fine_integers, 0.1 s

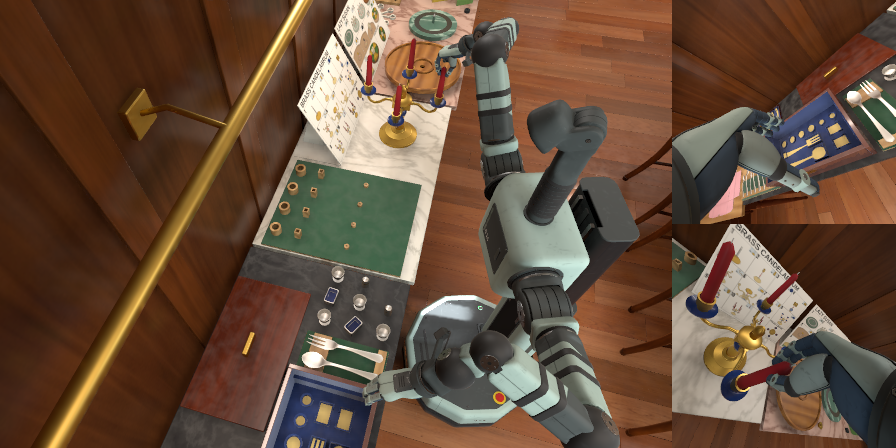R 150 -669 324, 2 1 -100, 78 -63 1, 11, tips 13 27 105, 20 51 105, 5 51 105, -9 36 47. L 424 369 355, 0 0 -100, -100 -1 0, 81, tips 13 10 103, 18 -89 104, 3 -89 105, -11 -90 102. Base. Camera 524 618 1344, 0 -56 -83, -100 2 -2
15036,-66938,32389,28351,13504,298,1110,1258,2741,10467,2007,5105,10540,527,5118,10487,-865,3588,4698,42366,36873,35455,-22253,22132,30,8060,1263,1031,10331,1774,-8900,10427,337,-8949,10526,-1055,-9013,10209,0,0,0

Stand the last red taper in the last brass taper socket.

15055,-66868,32436,28351,13504,304,1203,1356,2663,10467,2004,5180,10526,527,5165,10442,-863,3591,4691,42386,36875,35450,-22260,22139,21,8060,1259,1029,10332,1776,-8900,10427,337,-8949,10526,-1057,-9013,10209,3,16,5
